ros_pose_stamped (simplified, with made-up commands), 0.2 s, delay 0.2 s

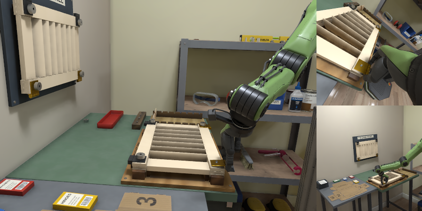R 442 -429 52, 4 1 -100, -96 -29 -4, 22, tips 14 21 124, 15 70 125, 6 45 62, -10 43 56. Base. Camera 1106 -366 364, -90 -38 -23, -40 92 4
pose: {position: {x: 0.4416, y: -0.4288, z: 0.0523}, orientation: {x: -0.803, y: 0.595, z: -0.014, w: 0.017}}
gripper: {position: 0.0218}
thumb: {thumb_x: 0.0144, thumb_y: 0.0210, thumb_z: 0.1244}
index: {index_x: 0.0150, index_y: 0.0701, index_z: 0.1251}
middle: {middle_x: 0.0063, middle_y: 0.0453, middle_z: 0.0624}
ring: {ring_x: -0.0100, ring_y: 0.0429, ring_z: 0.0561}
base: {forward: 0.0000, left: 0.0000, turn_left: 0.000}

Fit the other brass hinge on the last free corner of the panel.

pose: {position: {x: 0.4422, y: -0.4292, z: 0.0506}, orientation: {x: -0.804, y: 0.594, z: -0.023, w: 0.018}}
gripper: {position: 0.0067}
thumb: {thumb_x: 0.0159, thumb_y: 0.0389, thumb_z: 0.1203}
index: {index_x: 0.0173, index_y: 0.0534, index_z: 0.1205}
middle: {middle_x: 0.0063, middle_y: 0.0454, middle_z: 0.0623}
ring: {ring_x: -0.0100, ring_y: 0.0421, ring_z: 0.0566}
base: {forward: -0.0001, left: 0.0000, turn_left: 0.000}
